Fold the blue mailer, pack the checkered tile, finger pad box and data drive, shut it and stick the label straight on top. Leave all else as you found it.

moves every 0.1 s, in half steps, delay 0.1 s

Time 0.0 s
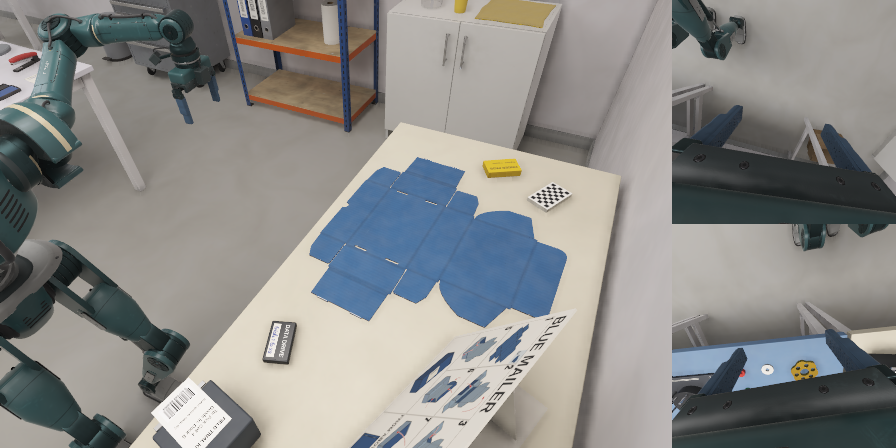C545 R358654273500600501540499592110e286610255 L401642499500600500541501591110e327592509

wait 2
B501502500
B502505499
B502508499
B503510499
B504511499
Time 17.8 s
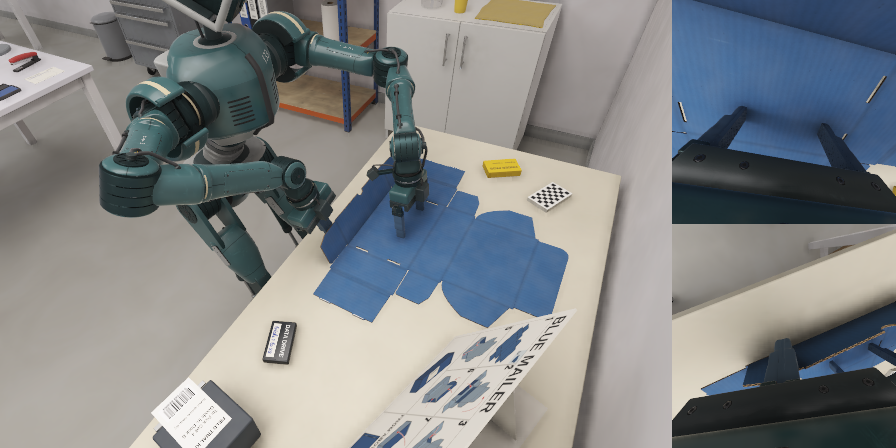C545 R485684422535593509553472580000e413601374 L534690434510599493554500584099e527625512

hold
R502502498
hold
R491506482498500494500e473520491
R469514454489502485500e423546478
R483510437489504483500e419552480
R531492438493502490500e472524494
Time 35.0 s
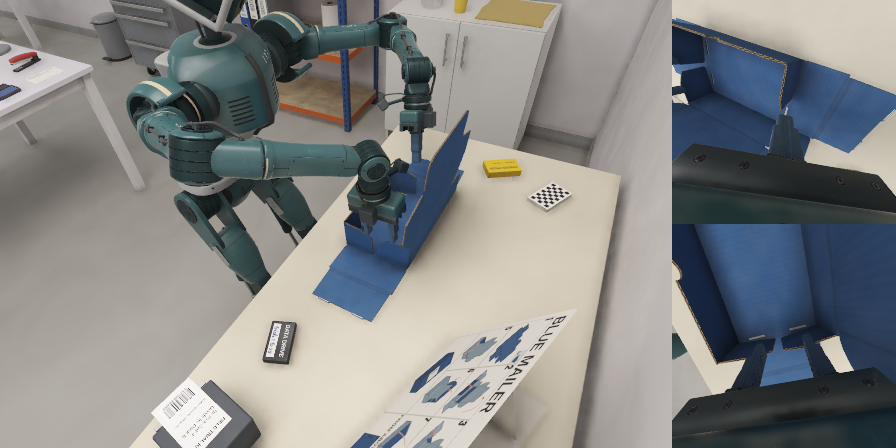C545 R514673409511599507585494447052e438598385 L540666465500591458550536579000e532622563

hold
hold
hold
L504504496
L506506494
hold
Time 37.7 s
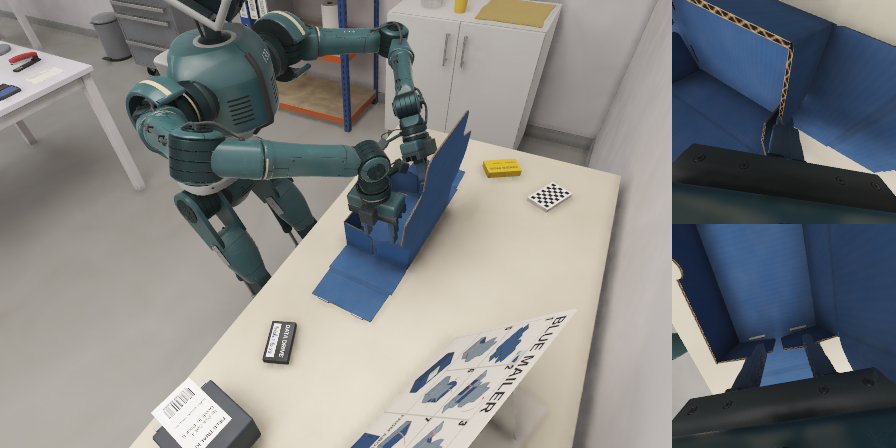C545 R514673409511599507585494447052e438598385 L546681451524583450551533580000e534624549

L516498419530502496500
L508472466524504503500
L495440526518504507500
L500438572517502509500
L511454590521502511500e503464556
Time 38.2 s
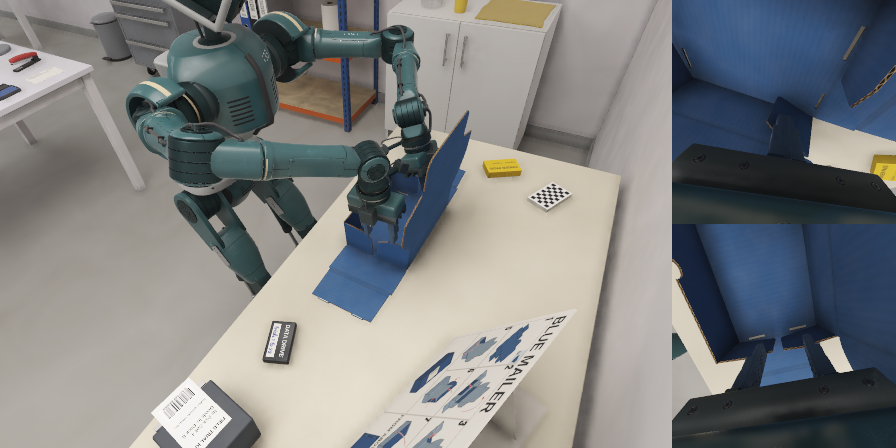C545 R514673408511599507585494447052e438598385 L546673445523592470553514584000e534616538

L525476595523502513500e501472554
L535490600525502513500
L541504600525500513500
L545512598523500513500
L551524591519500513500
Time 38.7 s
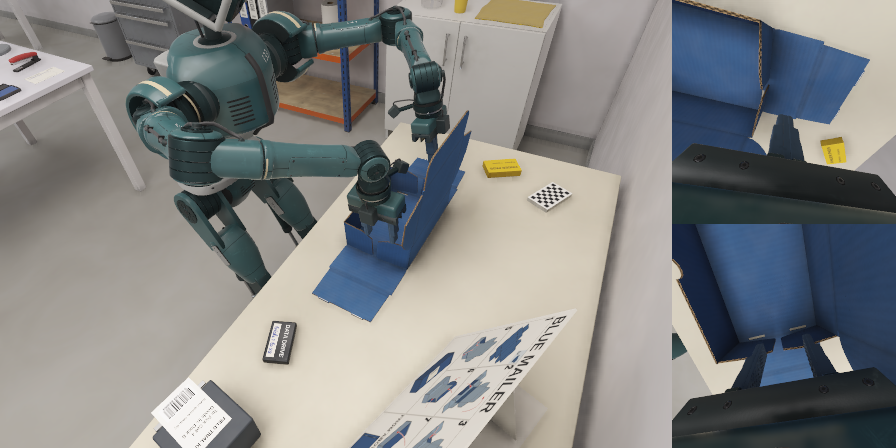C545 R514673408511599507585494447052e438598385 L553668471513599490554502584000e534613552

L553536585517500511500
L552542577517500511500e496510528
L550540569515500509500e497504518
L535528546508500506500e499508512
L517514521504500502500e500506504
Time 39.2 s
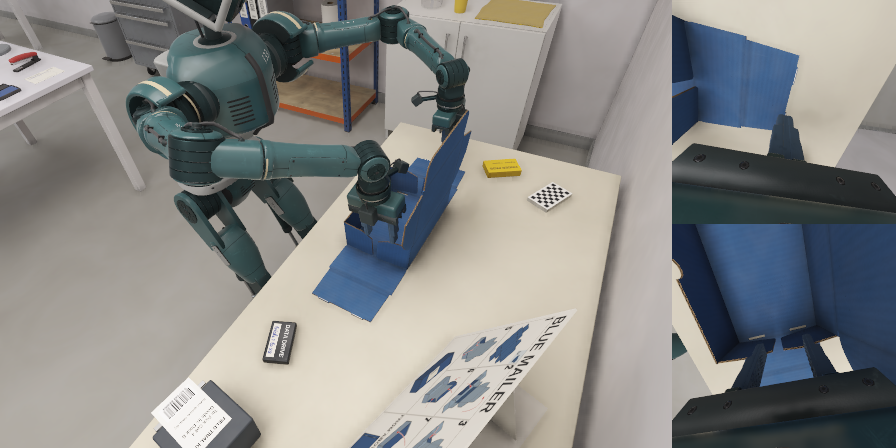C545 R514673408511599507585494447052e438598385 L566676492504600503554495584000e533616559

L506506504
hold
hold
L502538502502500502500
L502570506
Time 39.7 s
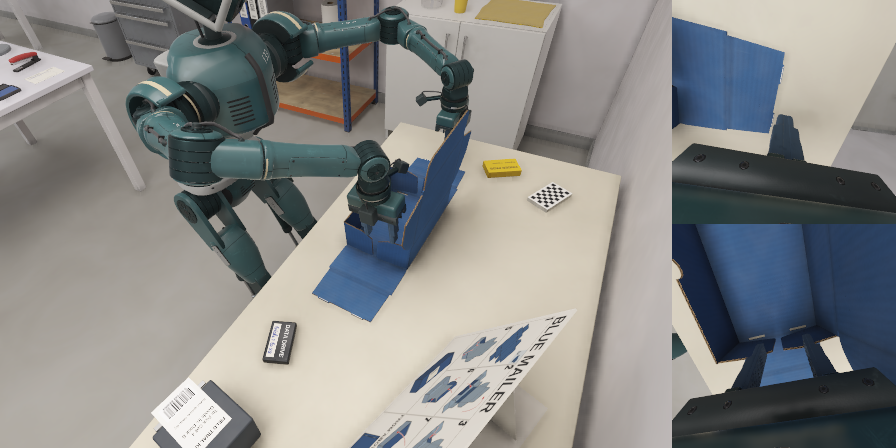C545 R514673408511599507585494447052e438598385 L567680494503600504554495584000e533617559

L502572504
L500552496
L493530484
L491512480
L493500482
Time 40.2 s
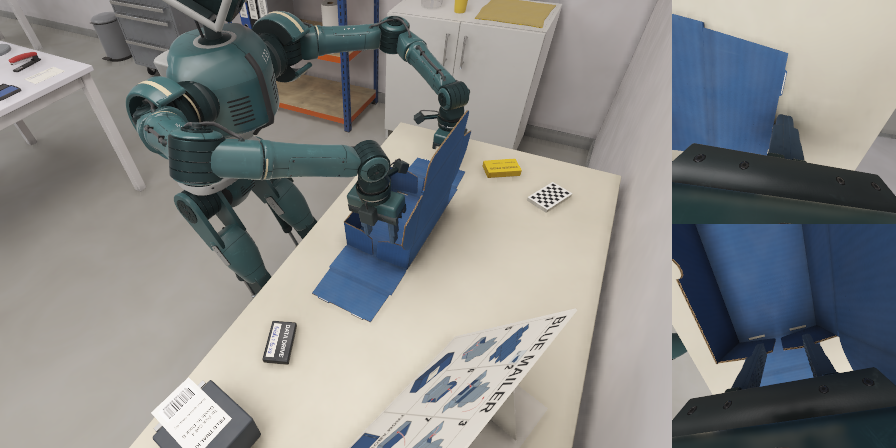C545 R514673408511599507585494447052e438598385 L566691493503600505554494584000e533622557

L497496490498500502500
L497490488488500509500
L495488488479502515500
L495488486465502522500e492504536
L493486484456502530500
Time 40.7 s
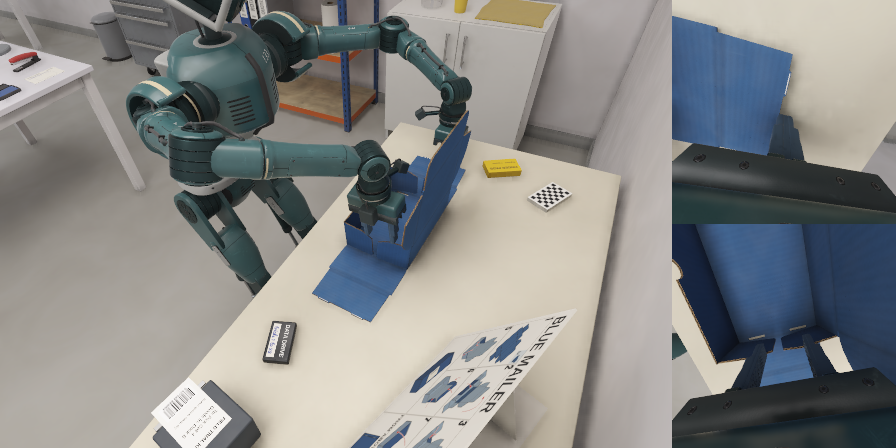C545 R514673408511599507585494447052e438598385 L565689493494599492554510584000e533623562

L493484482446500535500
L491484482440500537500
L491484478438502539500
L489486475440500535515
L480498457453490517500
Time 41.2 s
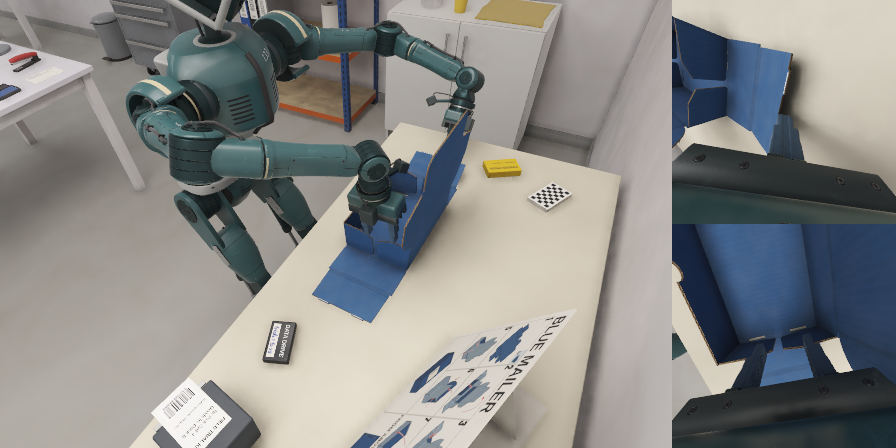C545 R514673408511599507585494447052e438598385 L564684490465576445541565564000e529632571

L473506441468480498530
L473490445479478487500
L480466463487480483527e486480541
L478454465493484484500
L476452461497486486524
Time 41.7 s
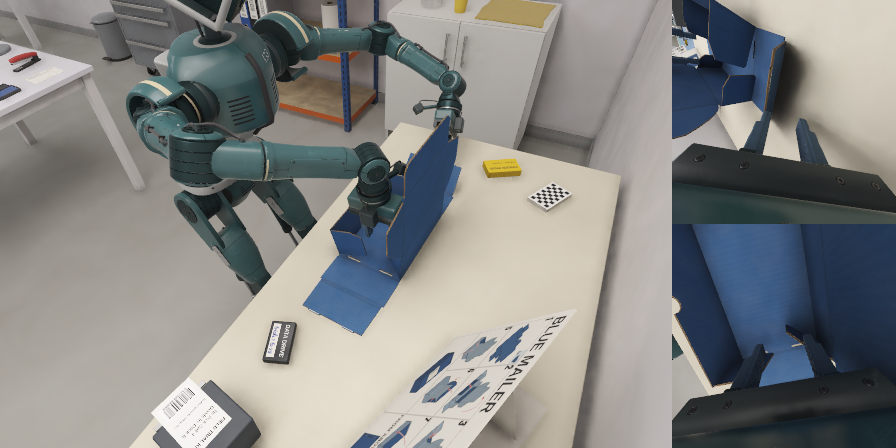C545 R514674408512599506585493447053e438598385 L558678480483567427537573558044e525631580

L471452453499490488500
L467462448501492488514
L463476440505494488500
L460488436511494485492
L458500432525494477500
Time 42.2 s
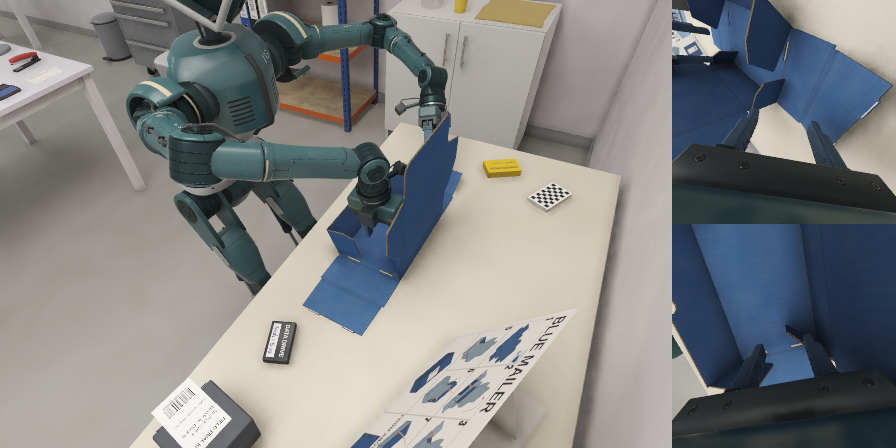C545 R514674408512599506585493447053e438598385 L549670466497571429541565564065e528626576

L458508432534496470491e535460406
L465522440544498466500
L476536455550498465497
L489542477548498467500
L500542492543498472491
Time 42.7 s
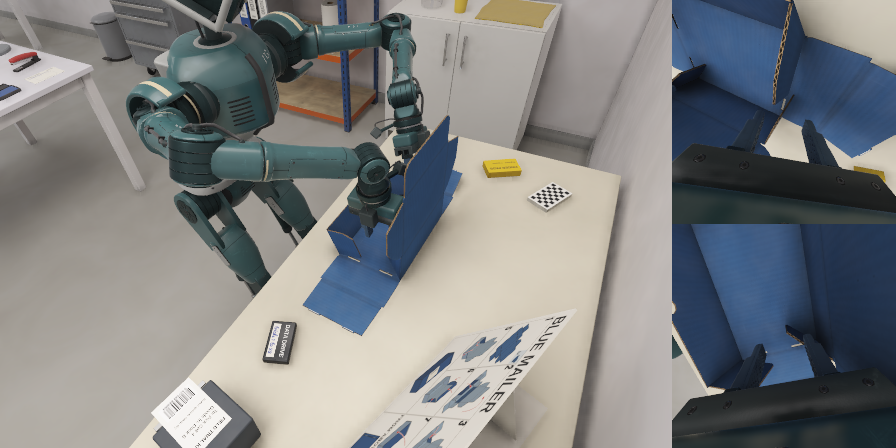C545 R514674408513599507585493447053e438598385 L540676453523590462553521582053e534618548

L502546500533498478500
L502548502521500487487e498500454
L506538508510500493500e499504486
L511520511500500496481
L515506513496500494500
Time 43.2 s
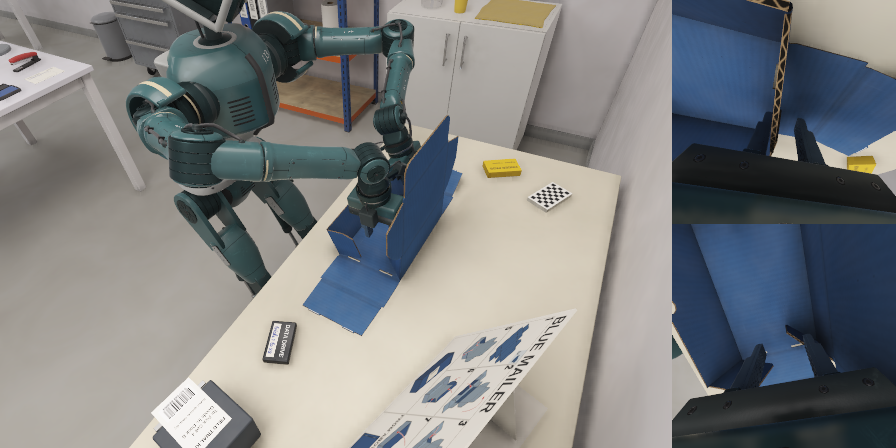C545 R514674408513599507585493447053e438598385 L541685454535591477554500584022e534618539

L519496513495500490484
L517498511
hold
L506502502500498500500
hold
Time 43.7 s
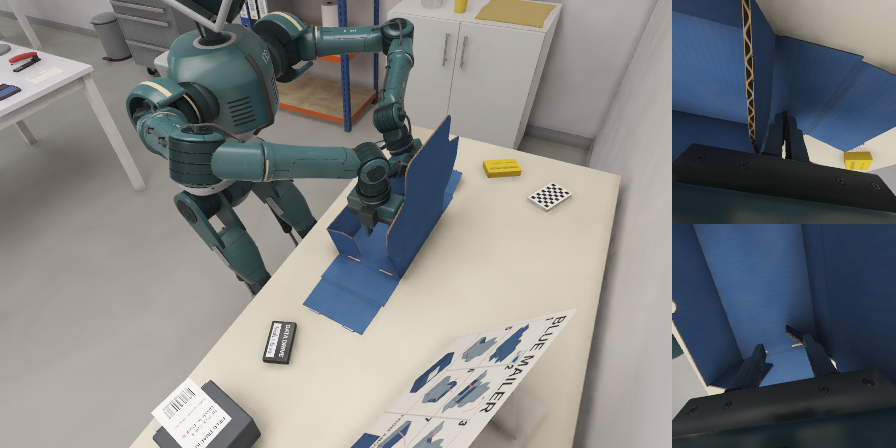C545 R514674408512599507585493447053e438598385 L543685455539589474555500584006e534618541

L506502502500498500497
hold
hold
R496524498496502504500 L506502502502498498510
R494522496488504503503
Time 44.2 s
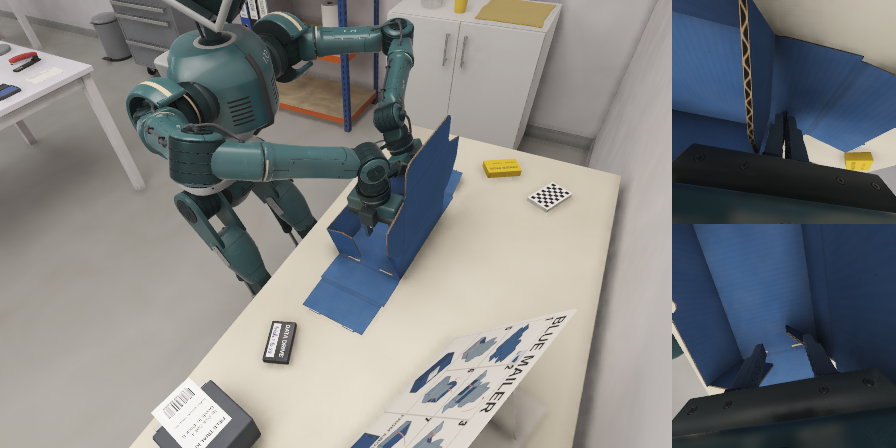C545 R514674408513599505584492447053e438598386 L543685455539589474555500583006e534618542

R488520493486504503500
R483518491490502505512 L500494500500498502500
R477516487498502508500 L494466506
R475510489507500514515 L491436517502500504485
R476506495513500523500 L499430526509500512500
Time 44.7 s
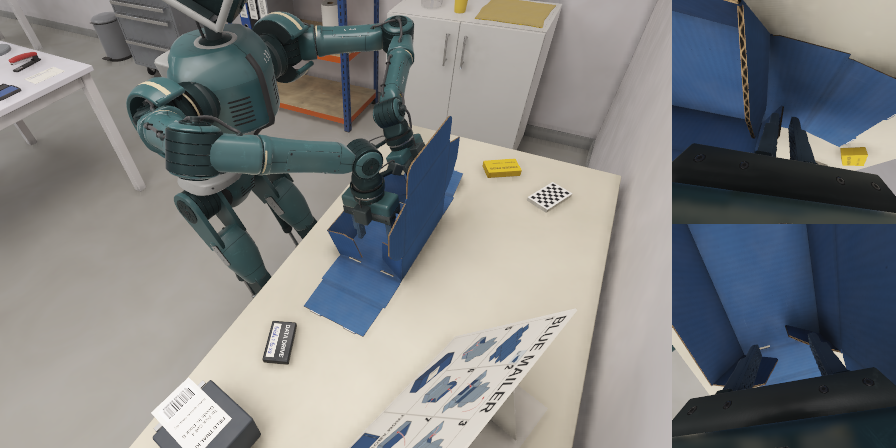C545 R510674407510599498584491447075e437595385 L543677458538589475554500584011e534615544

R482502501518500529518 L512442529513500519500
R484500507518500531500 L524462529515498525500e497472512
R486500505517500527515 L529478524517498527500
R488500507515500523500 L529484520517500525500
R490504505511500517500 L525488519515500521500
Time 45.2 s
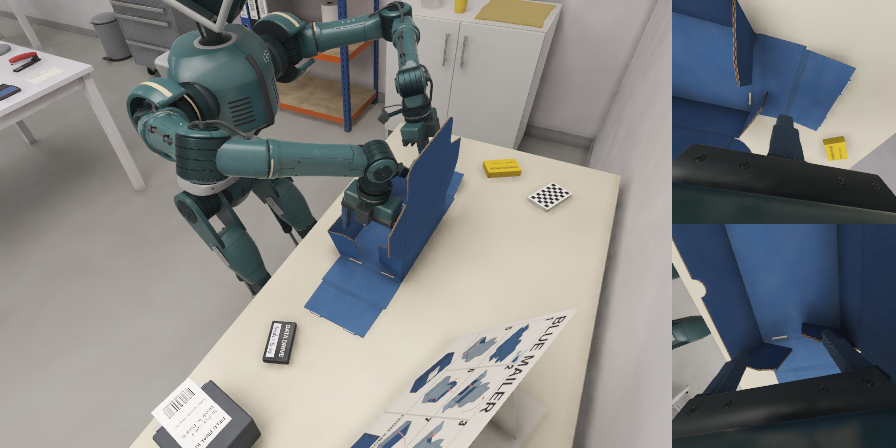C545 R506671408489599511584515447104e441598387 L548667465518598489554500584000e534609546

R492508502507500514500 L517492513509500514500
R492510502 L508496506504500508500
hold
hold
L500502500
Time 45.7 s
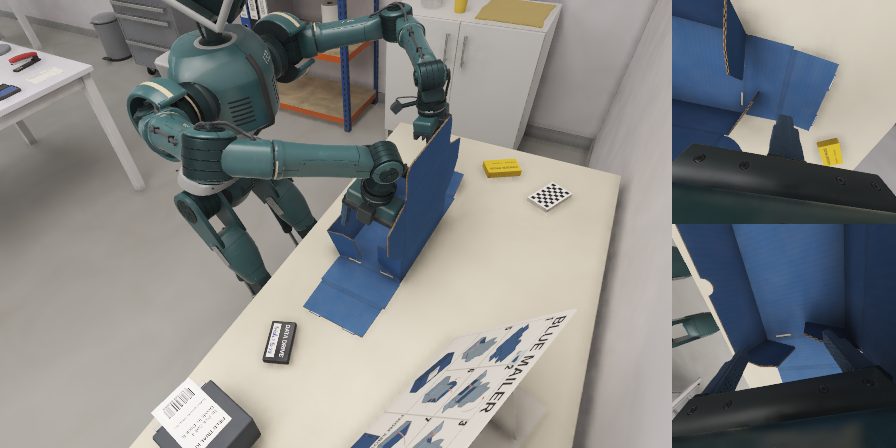C545 R506671408485598513583519448104e442599388 L550666467511599493554500584000e534609545

R496512502504500506500
hold
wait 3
L500500502
L500498502
hold
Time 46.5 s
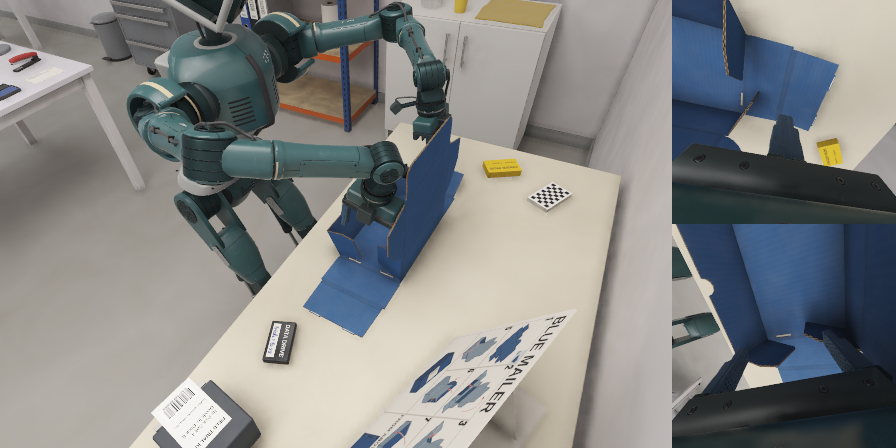C545 R506671408485598513583520448104e442599388 L550666467511599493554500584000e534609546

hold
hold
R490512493506496504500
R483512485508492502500
R481512479508490500500
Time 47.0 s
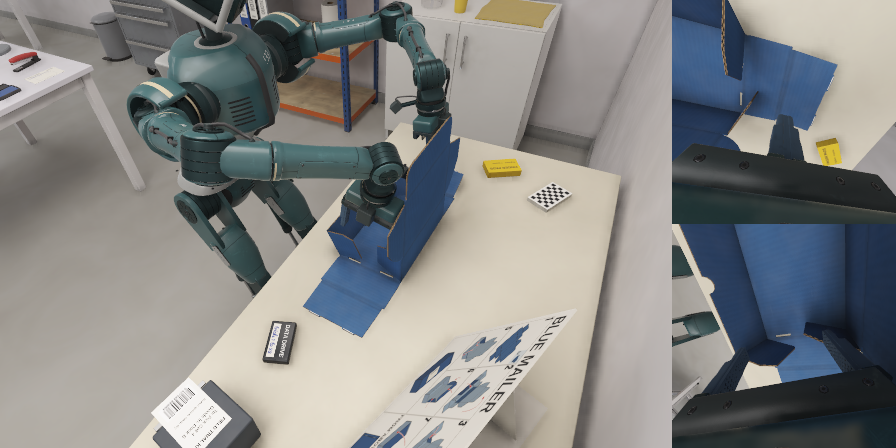C545 R505671407486598515585520451103e440599386 L550666467511599493554500584000e534609546

R483514479506492500500
R489516487500496496500
R496522492493500488500
R500524494489502487500e484490493
R502524494489502489487
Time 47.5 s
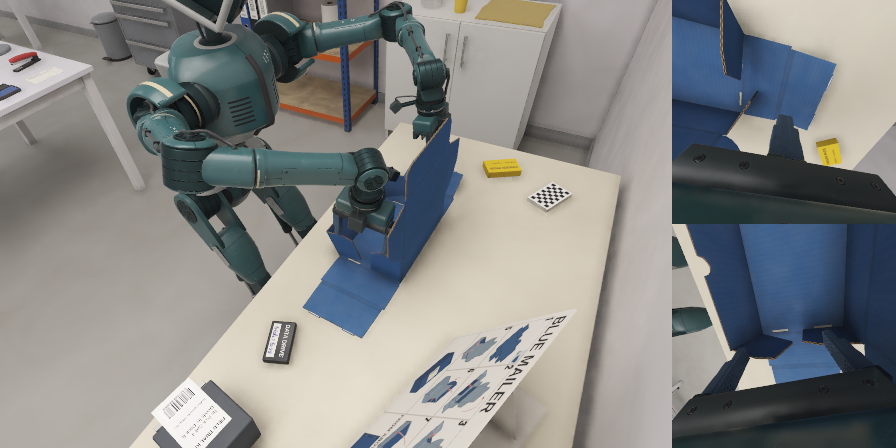C545 R503672404496599512588509454104e434598383 L550665467511599493554500584000e534609546

R510528493493502490500
R514534491496502492476
R516538491496500492500
R513542489496500494500
R508540494
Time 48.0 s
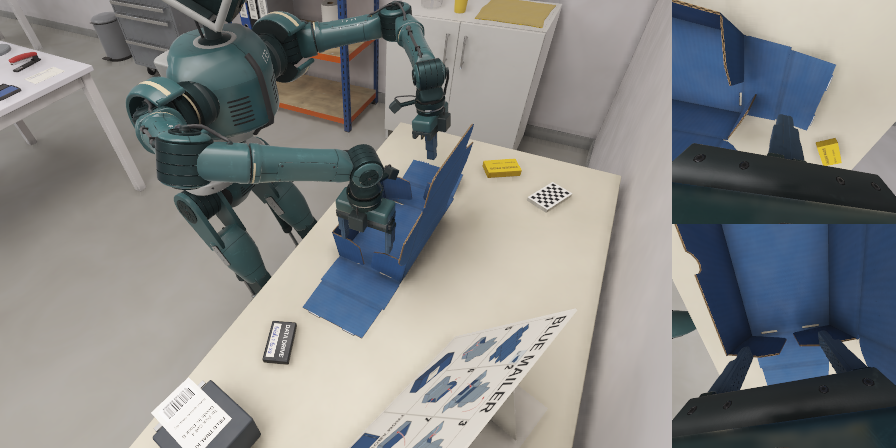C545 R506672402503600506588500453078e434597383 L550666467511599493554500584000e534609546

hold
hold
hold
L511520479478498501500
R498534498502500502497 L518538461456498500500
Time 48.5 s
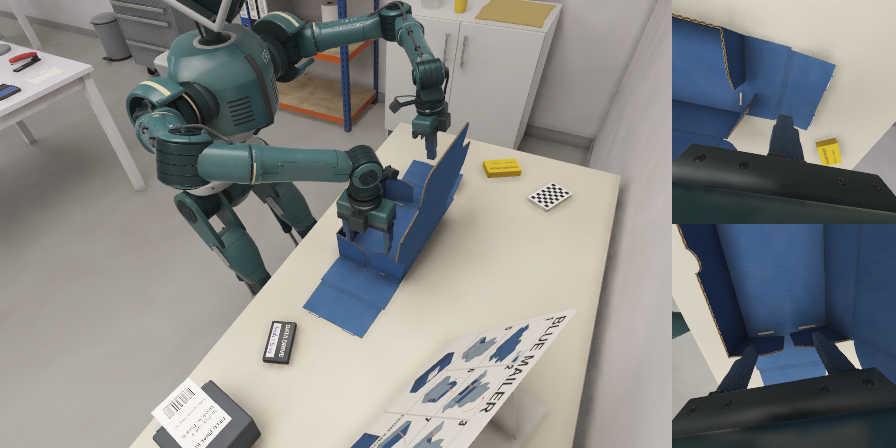C545 R507672402504600505588499453078e434597383 L550667466511598487553505584000e534610547

L520546455448496501500
L517546453448496501500
L505552452448492497500
L489554451450490495500
L472536457466492496500e497530510
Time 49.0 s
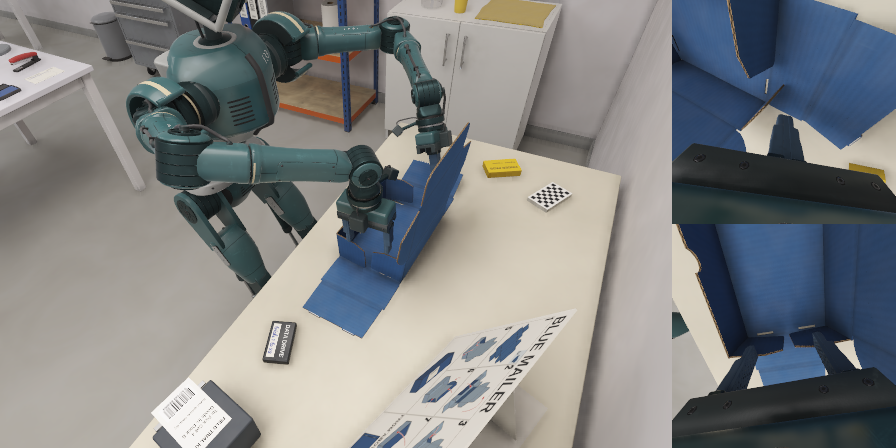C545 R507673402505600505588498453074e434597383 L552679454515582444549543576000e533625558

L460516464486494495500
L458504464502498492500
L458504458513500489500
L469502446525502489500
L482502433535502488500
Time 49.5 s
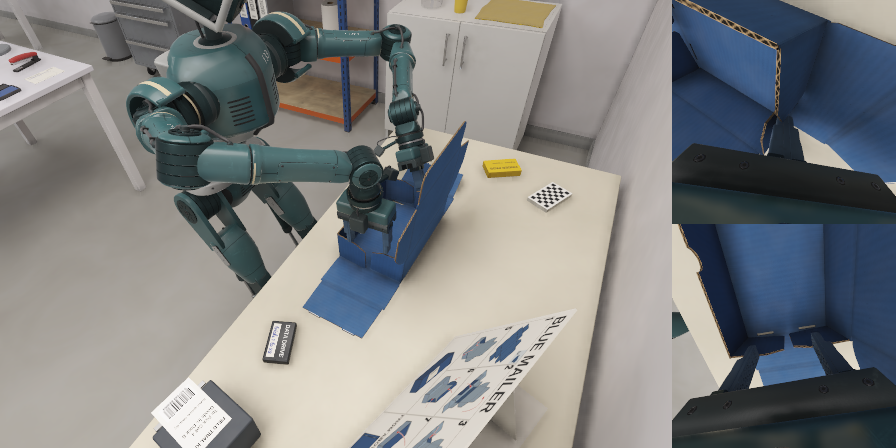C545 R507673402505600505588498453074e434597383 L542681443523582447551536578000e534625546

L504502422534502490500
L518502417528502496500
L515502445516502499500
L505496484506502500500
L497470526506502504500e507474518
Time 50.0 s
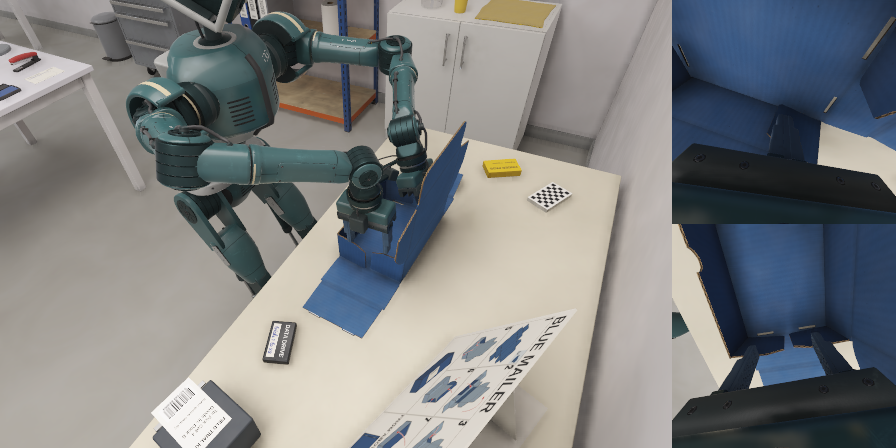C545 R507673402505600505588498453074e434597383 L543680428526590465554517583000e531621522

L491442555512502507500e510458540
L498438576519502509500e511458551
L513456591523502511500e509466558
L527476599525500513500e507476560
L538490602525500513500e505484560
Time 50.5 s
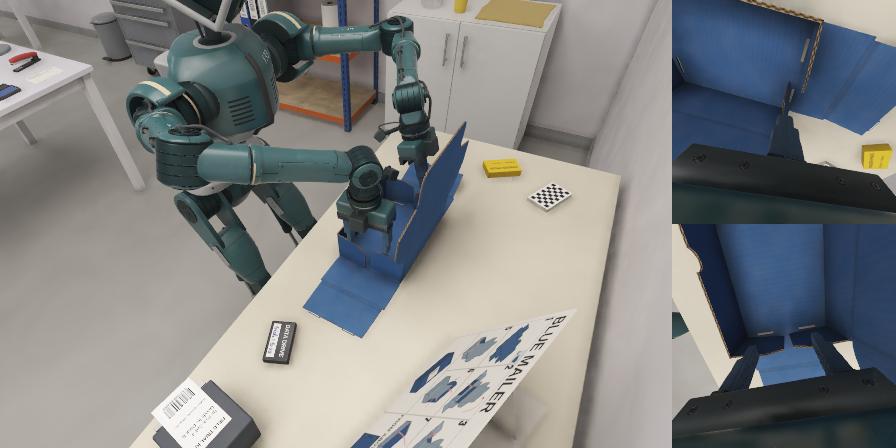C545 R507673402505600505588498453074e434597383 L544667449518596480554508584000e534612535

L543506600521502515500
L549516597519502515500
L553526591513500515500
L553536585509500518500
L552542577505500518500
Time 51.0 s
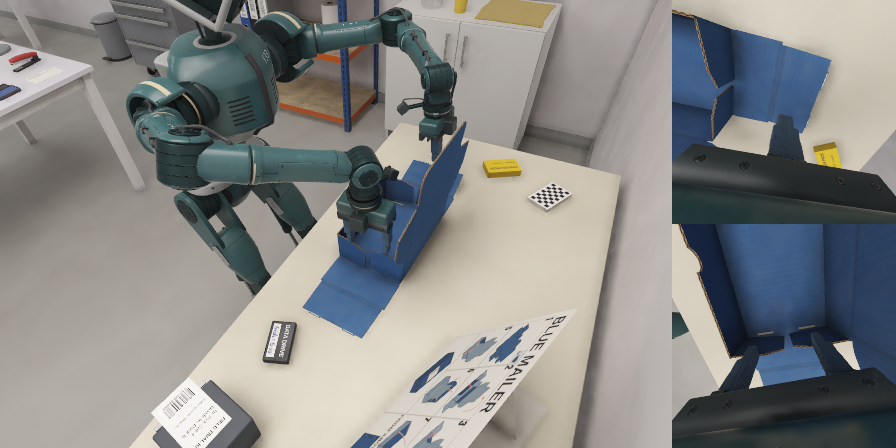C545 R507673402505600505588498453074e434597383 L557672475504600493554504584000e534615551

L548538568503500516500e496516538
L532526542e497504522
L517512517502500504500e498504508
L506506502e500500498
hold
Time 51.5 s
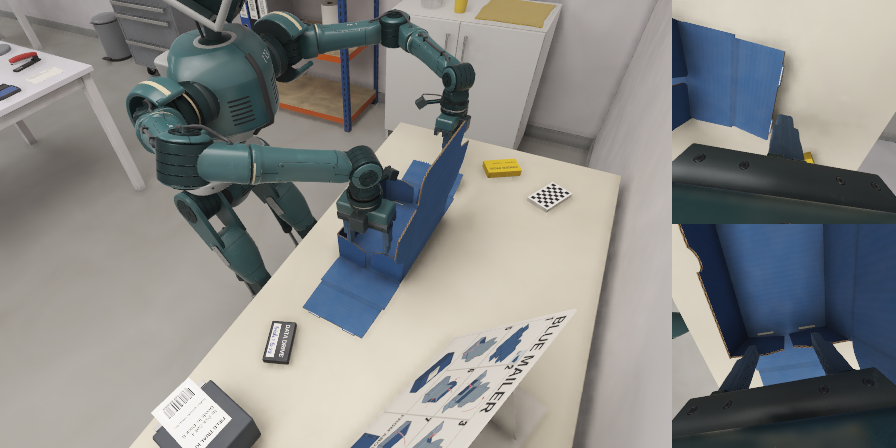C545 R507673402505600505588498453074e434597383 L563677485496600494554507584000e534617556

L502502498500500500500
hold
L502506498498500500500
R496532500 L500536500492500504500
R494532500 L496564502485500511500
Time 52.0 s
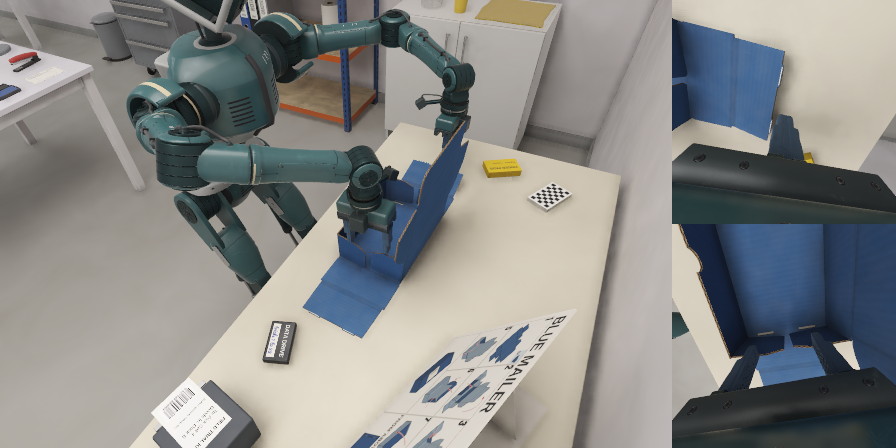C545 R507673402505600505588498453074e434597383 L563680485495600492554510583000e534618557

L496562498481500515500
L493538490475500515500
R494532500 L491520484467500522500
L489508481457500528500
L489500477454500531500
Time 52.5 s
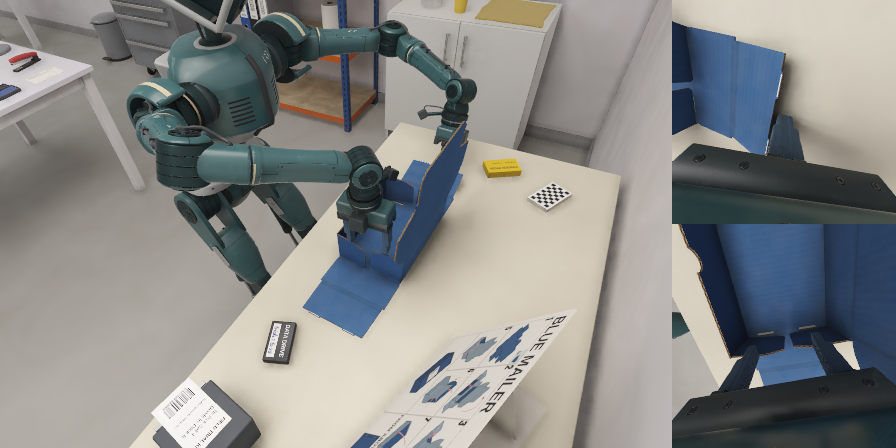C545 R507673402504600505588499453074e434598383 L561689483477591465549542576000e532628563

L487494475453500529500
L485488473459500526500
L484486471467498520515
L486488469474490503500e491510521
L488492471481482491500e488498535
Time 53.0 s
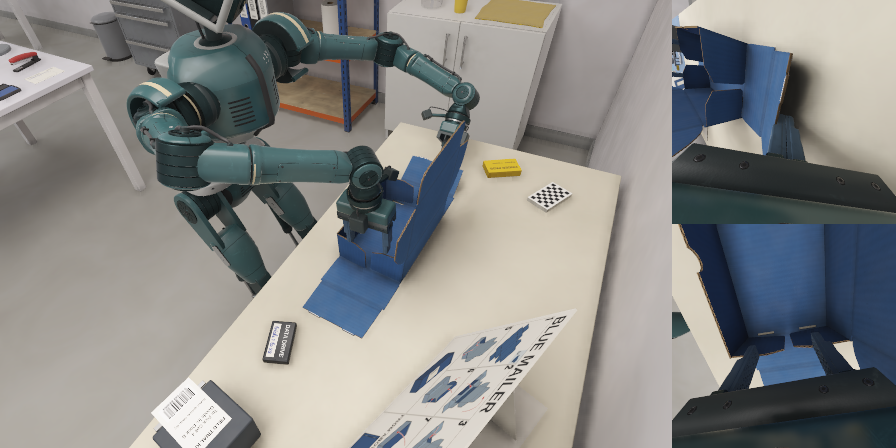C545 R507673402504600505588499453074e434597383 L557686476464568436537573557008e529636568

L491494478489486491500
L491500482496494496500
hold
hold
hold
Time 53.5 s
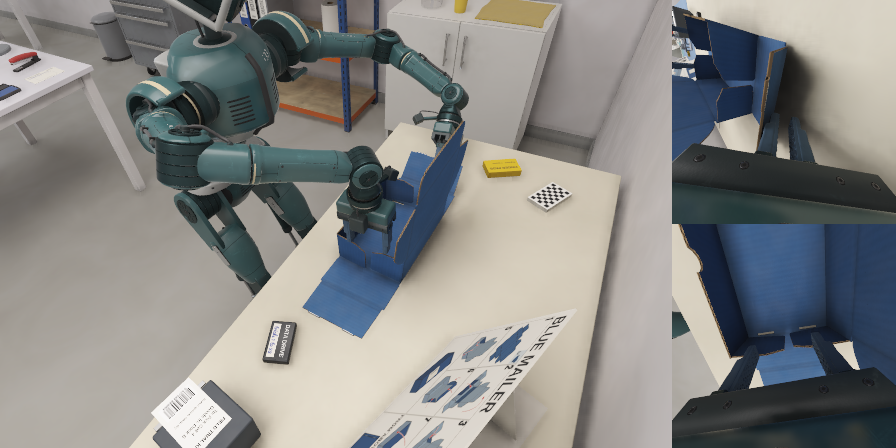C545 R506673402504600505588499453074e434597383 L556685473472566431536574556015e528636571

hold
hold
L497482490498492492515
L491464482495484484530
L485450475495482484500
L478450465497486486531
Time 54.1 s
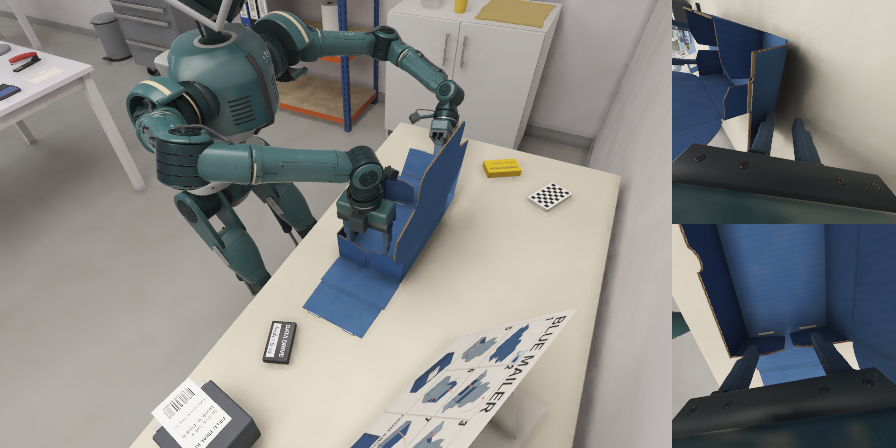C545 R506673402504600505588499453074e434597383 L554680471482566427538573557033e527632576

L471454453499490488500
L467464448503492490521
L465478440507494488500e518470465
L460488434511496485495
L456500432523496479500
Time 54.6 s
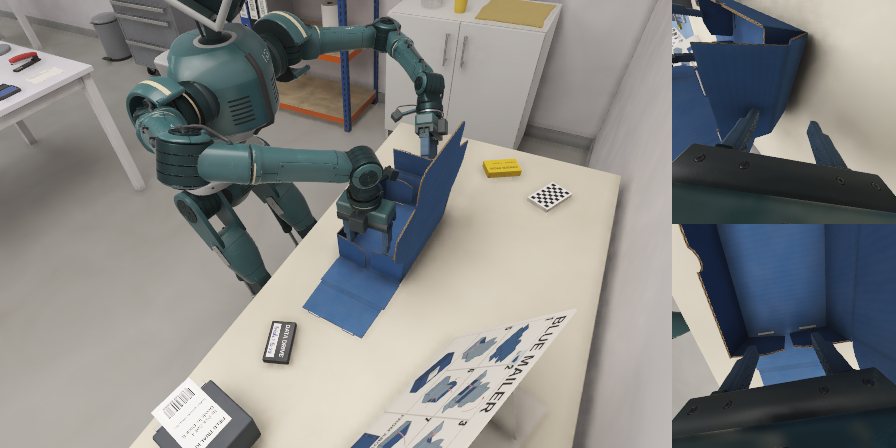C545 R507673402504600505588499453074e434597383 L546669458497569428541566562068e531625569

L456512430537496472492
L465526440546496467500
L474540455552498465500
L485546473550500467500
L495548490547500471488e491482402
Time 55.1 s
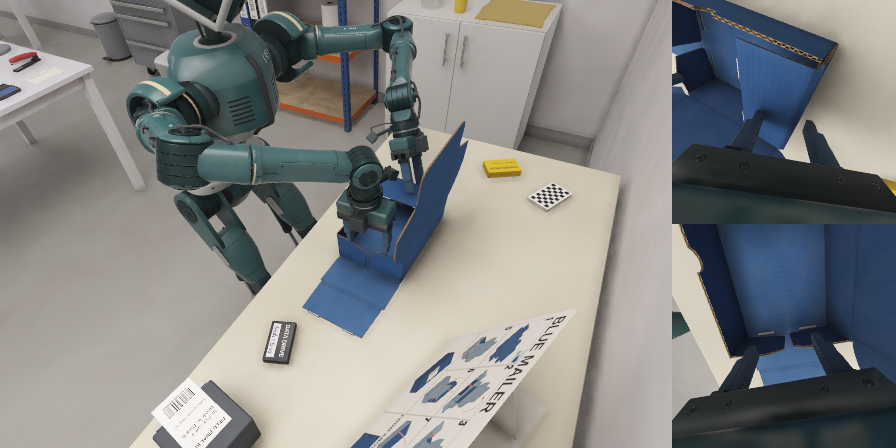C545 R507673402504600505588499453074e434597383 L536674443522588458553526581056e534616538

L502554500535500480500e488492427
Re502512498 L500558498521500489490
L500552502510500495486
L502536506502502498490
L511520509498502496490
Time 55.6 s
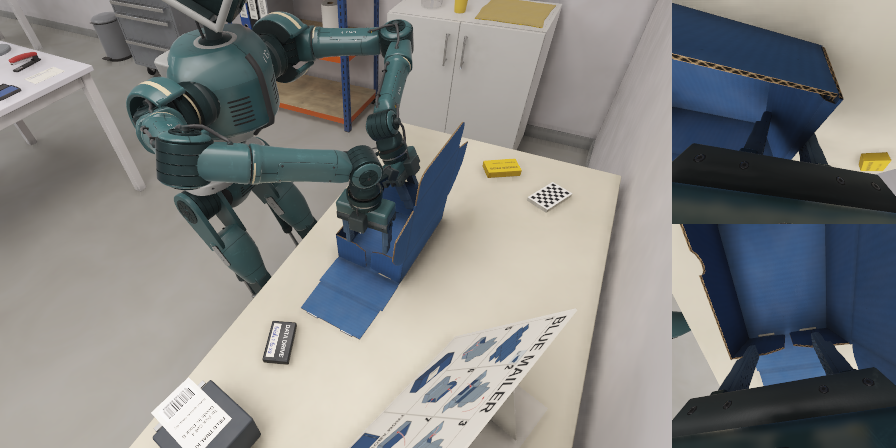C545 R506673402504600505588499453075e434597383 L537683444536590477554500584030e533615528

L517506511496500494477
L517504509498498494500
hold
L508510502504500498500
hold
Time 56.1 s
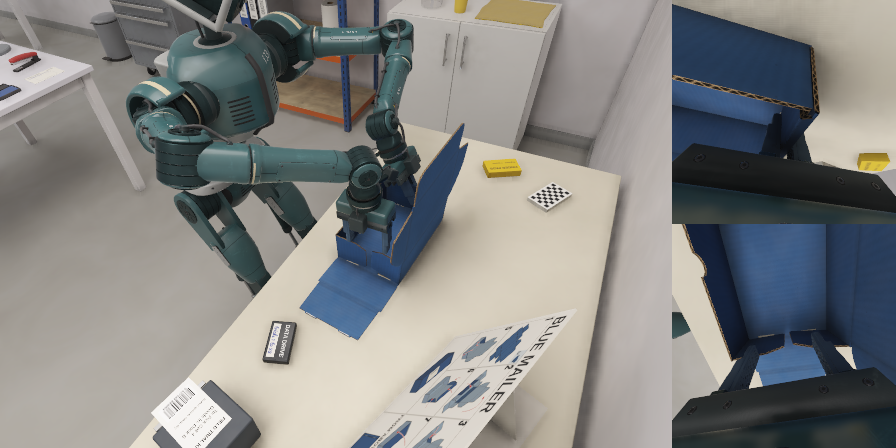C545 R506673403504600506588499453074e434597383 L539683446539588474555501584009e533615531

hold
L506526500
L506542500
L506558500
L506568500
